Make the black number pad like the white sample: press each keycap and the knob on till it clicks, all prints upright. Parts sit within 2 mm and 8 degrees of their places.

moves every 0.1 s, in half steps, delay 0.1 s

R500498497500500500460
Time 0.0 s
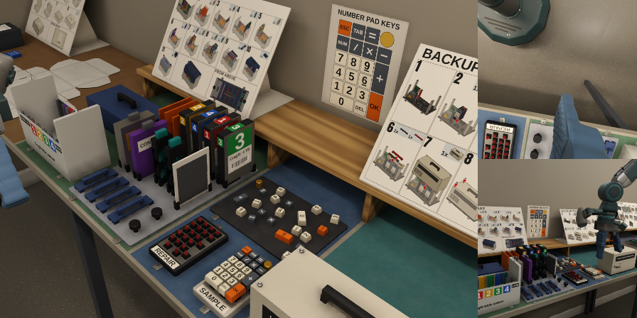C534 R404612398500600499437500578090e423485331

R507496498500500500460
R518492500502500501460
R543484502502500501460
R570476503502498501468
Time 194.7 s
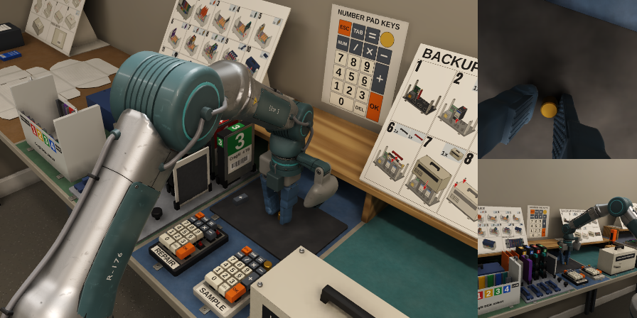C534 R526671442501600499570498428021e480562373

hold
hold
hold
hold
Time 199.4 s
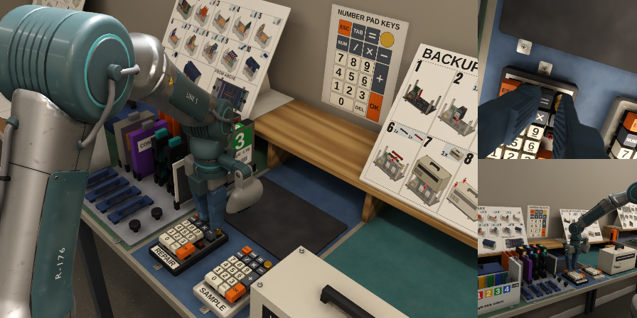C534 R488663428502600499569498428018e459544358

R504482504500514500500
R507476515499532499500
R513484533496560496500
R522492553492584497500
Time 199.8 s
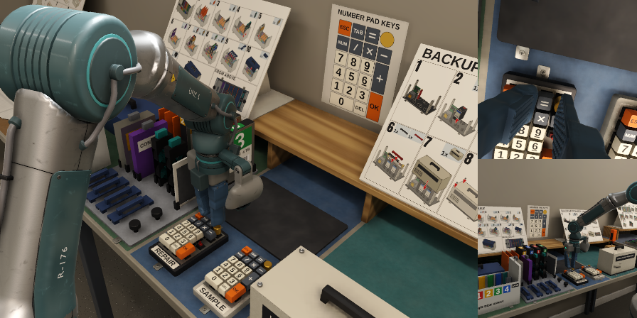C534 R490660431502600497557497418021e460545360

R528498562492600498500
R529498563492608499500
R526498564492610500500
R524500564492608502500
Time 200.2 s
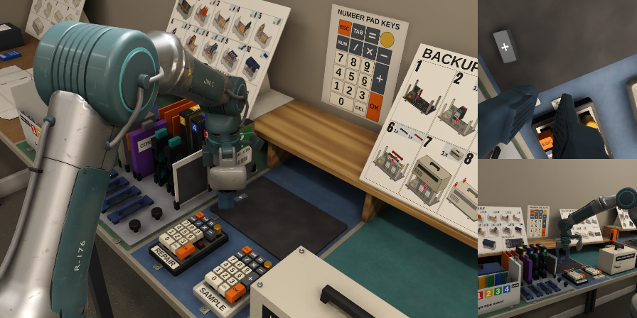C534 R495660444499599490490490401021e465556373

R522508561493602504500
R520516554493590505500
R514520536496562505500
R507520517500536503500
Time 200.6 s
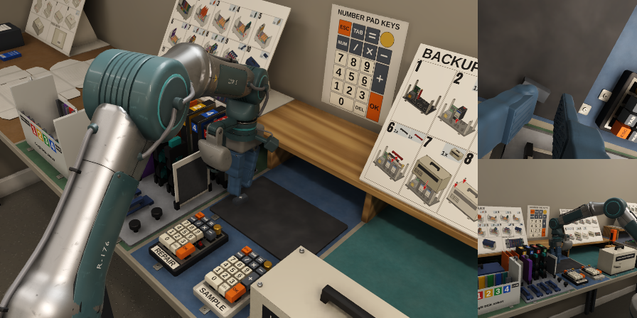C534 R499662456488599488430483430021e472568383

R502510504
R500502500
R500498500501500498500
hold
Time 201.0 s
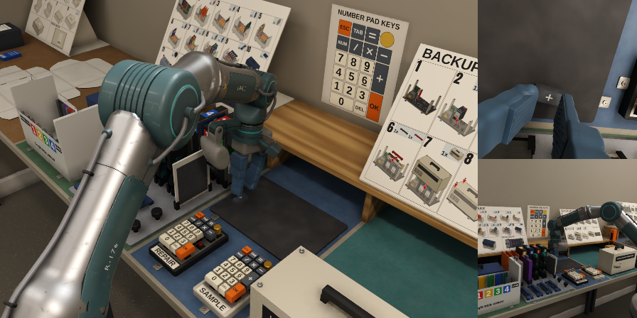C534 R500664458486598489424483438021e473569383

hold
R504506501500500500479
R509514505
R509516505
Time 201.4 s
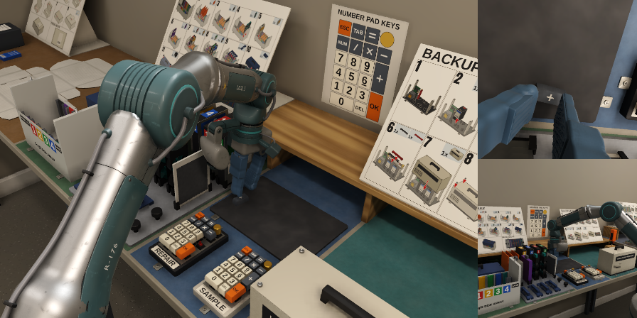C534 R501665458487599489423483438012e473571384

R504510501
R500508497
R499508494
R504504485
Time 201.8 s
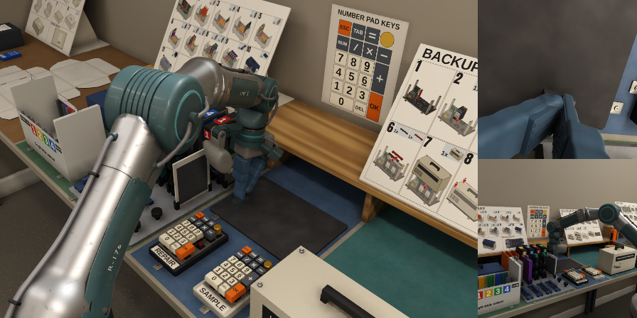C534 R502668459487599489423483438000e474572385

R509502474
R512502466
R512502466
R509496476
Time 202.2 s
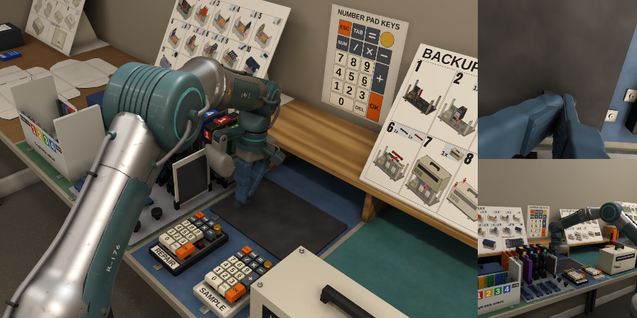C534 R503668455487599489423483438000e474569382

R504490488
R500488497
hold
hold
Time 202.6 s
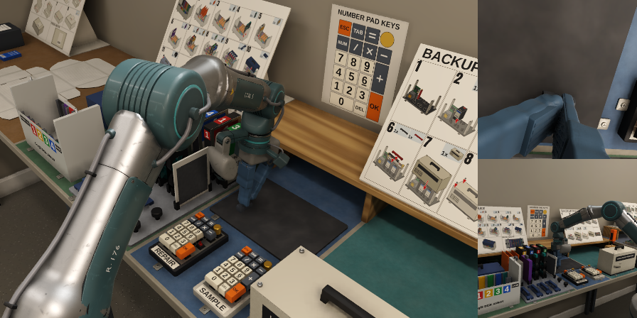C534 R504667453487599489423483438000e474568381

hold
R500488497
R500482497502498501521
R500480497502486501500
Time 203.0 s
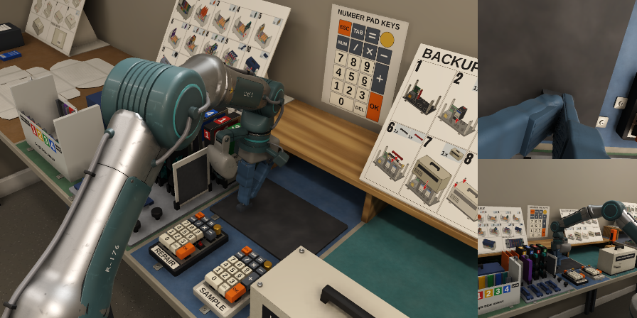C534 R504666453487599489424483438000e474567381

R501486496501470498500
R501492496501444498500
R501494493501420499500
R502496493503406498500
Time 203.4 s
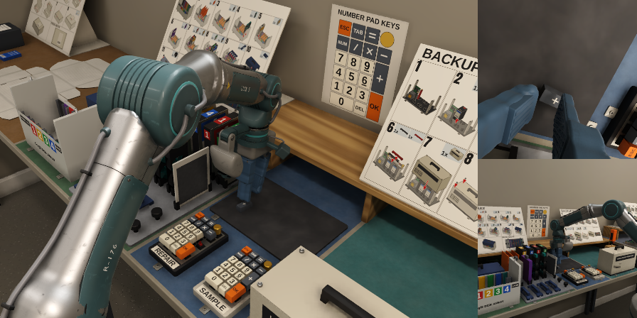C534 R504664453492599486451484414021e473567381

R503496494503402498500
R502496493504400499500
R503498493502400500500
R502500494504406500500
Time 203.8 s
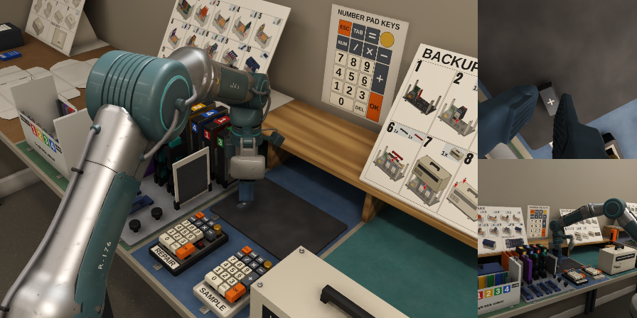C534 R505664452502599487519487403021e469564380

R503506496502416500500
R501506496503442499500
R499506497501468498500
R499502497500486500500
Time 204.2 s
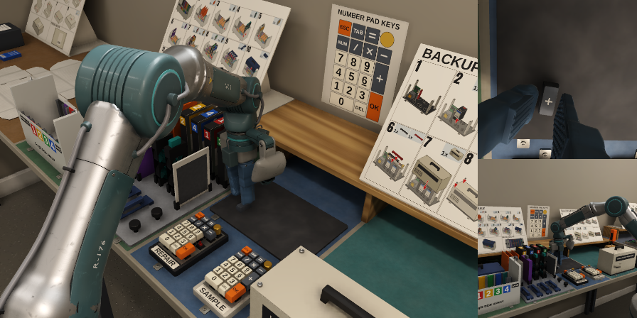C534 R505666451507599490558488420021e468562378

hold
hold
hold
R499508494
R499518492503498500500
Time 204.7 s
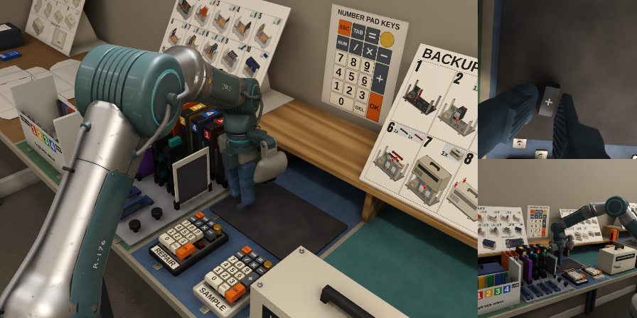C534 R505666452507599490560488421021e468562379

R498524493
R498520496500498500500
R498514499
R497504500500500500488
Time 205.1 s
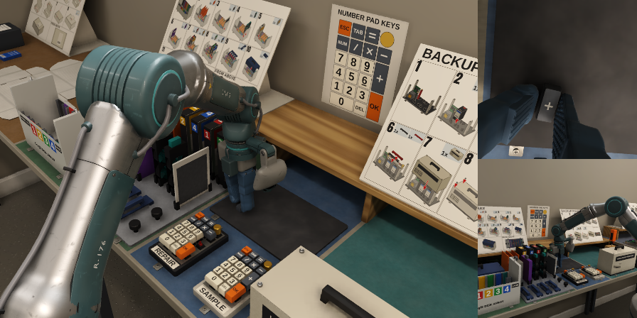C534 R505671451507599490561488422021e469563380

hold
hold
hold
R500492497
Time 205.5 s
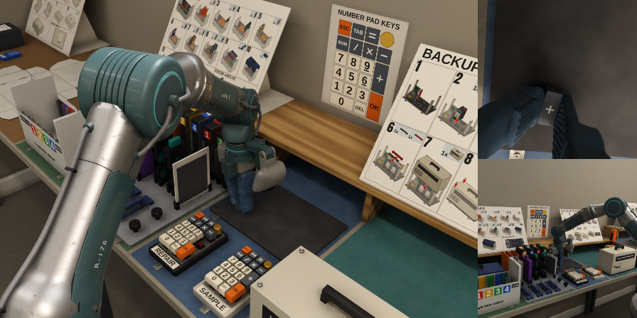C534 R505671451507599491561488422015e468563380

R500466497
R498440496
R491436485500498500500
R480454467498496499500
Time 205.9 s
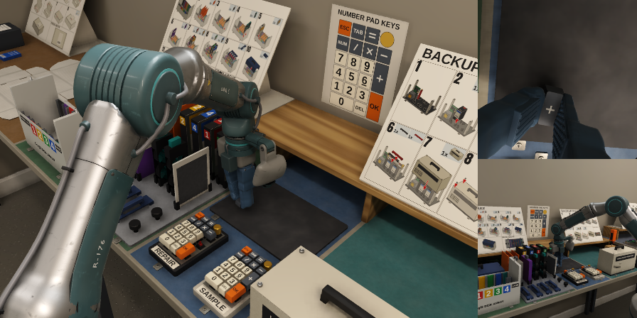C534 R504664451508599491561488422015e467559376

R463474440498494499500
R446488417497494497500
R436494402497492497500
R434496399494492498500
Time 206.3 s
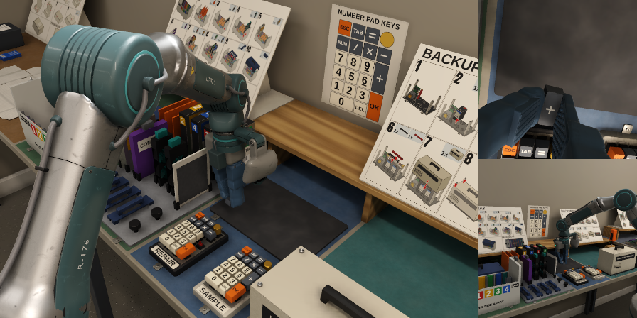C534 R496660438510599490564486425015e460549365

R439502403496492499500
R445508415496492499500
R461510439
R478508465497498500500
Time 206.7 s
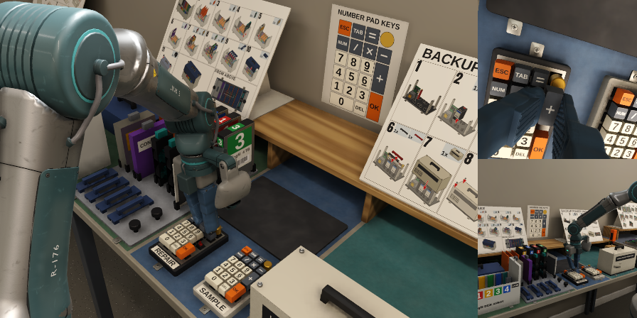C534 R484661420512599489568484429015e453541354

R493506485
hold
hold
hold
